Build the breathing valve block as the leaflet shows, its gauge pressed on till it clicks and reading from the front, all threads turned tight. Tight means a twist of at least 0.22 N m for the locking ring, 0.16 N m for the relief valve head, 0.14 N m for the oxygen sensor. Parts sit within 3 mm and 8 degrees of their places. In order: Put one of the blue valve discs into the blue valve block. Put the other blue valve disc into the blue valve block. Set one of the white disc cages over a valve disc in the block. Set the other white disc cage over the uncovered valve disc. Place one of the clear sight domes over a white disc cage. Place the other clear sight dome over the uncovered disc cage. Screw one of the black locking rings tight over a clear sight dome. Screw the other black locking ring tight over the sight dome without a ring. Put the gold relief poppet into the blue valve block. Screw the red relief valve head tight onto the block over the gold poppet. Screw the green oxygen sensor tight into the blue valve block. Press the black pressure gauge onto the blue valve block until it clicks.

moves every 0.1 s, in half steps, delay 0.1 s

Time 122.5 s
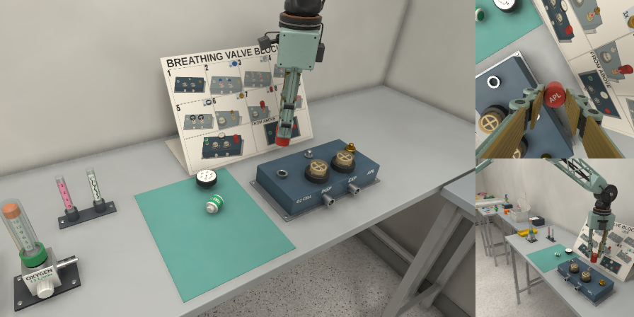C535 R541598433499600499499501600039e558460329

R587476501502428498500
R586480491502428498500
R586480481500430498500
R584478479500430498500
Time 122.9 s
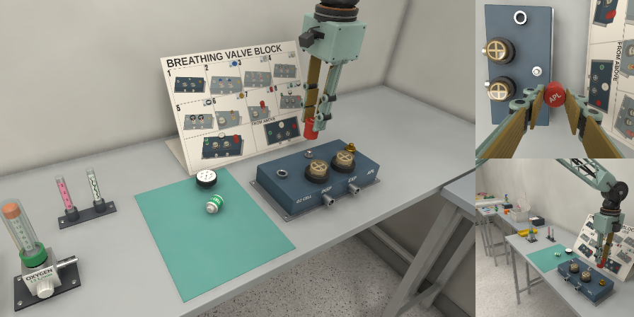C535 R559593432499600501448499585039e568454326

R582484477498434498500
R578490476498446498500
R564498481498462498500
R541506488500482498500
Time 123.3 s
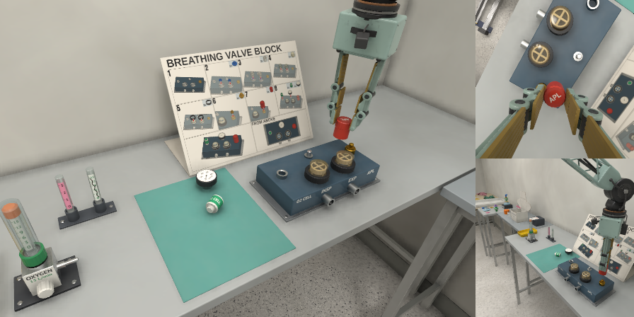C535 R577590427499600500415499553039e577450323

R518512496
R504508498
R500502500
hold
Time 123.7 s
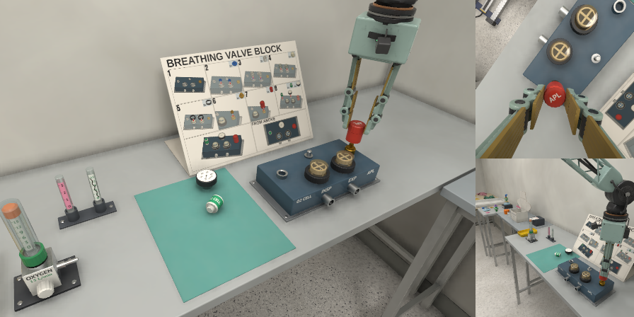C535 R581592426500600500413500550039e578450323

hold
R500510500
R500522498
R500530498
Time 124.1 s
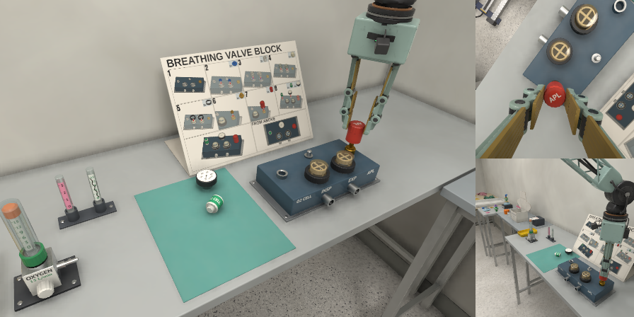C535 R581593426500600500413500550039e578451323

R500528500
R500522500
R500514500
R500506500
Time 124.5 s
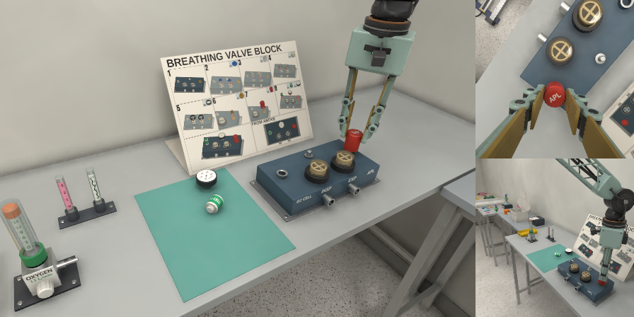C535 R581599426500600500413500550040e578453325

R500504498
hold
hold
R500504498500534500500
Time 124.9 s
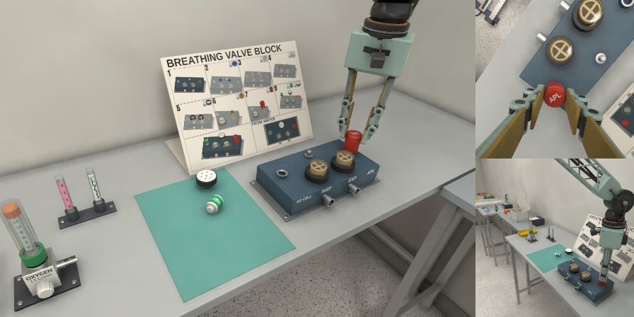C535 R581599426500600500413500550039e578453325

R500504498500568500500
R500504498500580500500
R500504498500582500500
R500504498500584500500
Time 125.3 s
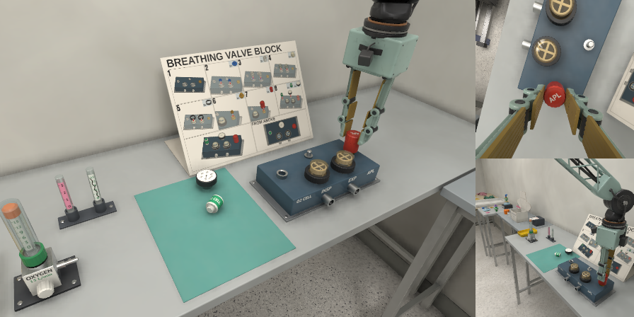C535 R581599426500600500446500584039e578453325

R500504498500582500500
R500504498500582500500
R500504498500582500500
R500504498500582500500
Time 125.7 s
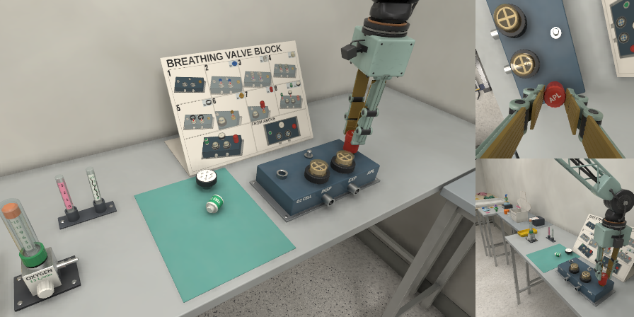C535 R581599426500600500505500600039e578453325

R500504498500582500500
R500504498500582500500
R500504498500582500500
R500504498500582500500
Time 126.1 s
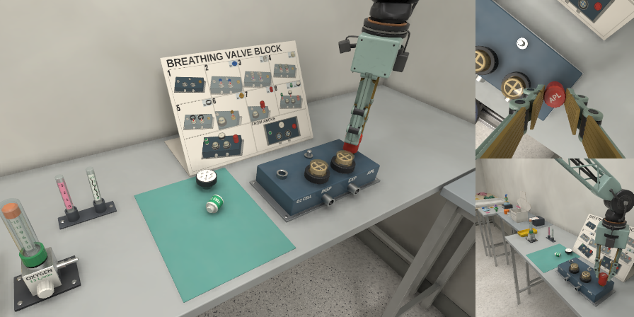C535 R581599426500600500568500573039e578453325

R500504498500582500500
R500504498500582500500
R500504498500582500500
R500504498500580500500
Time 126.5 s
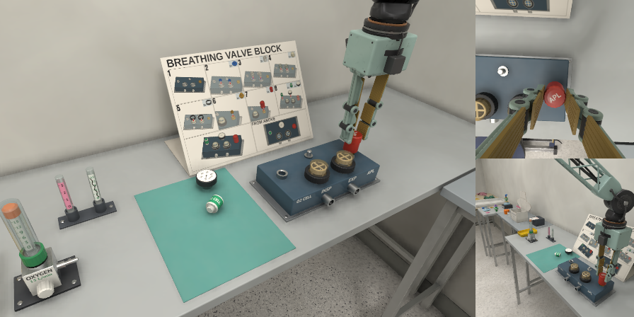C535 R581599426500600500596500527039e578453325

R500504498500582500500
R500504498500582500500
R500504498500582500500
R500504498500582500500
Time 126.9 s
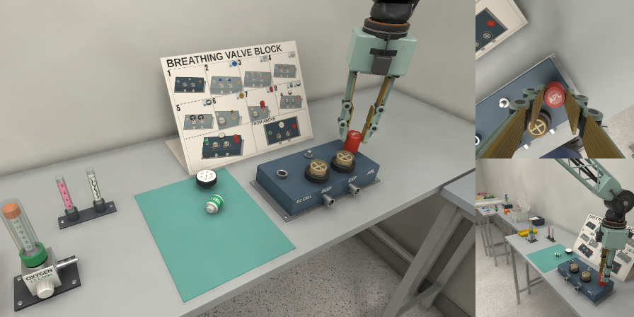C535 R581599426500600500594500467039e578453325

R500504498500582500500
R500504500500582500500
R500504500500582500500
R500504498500582500500
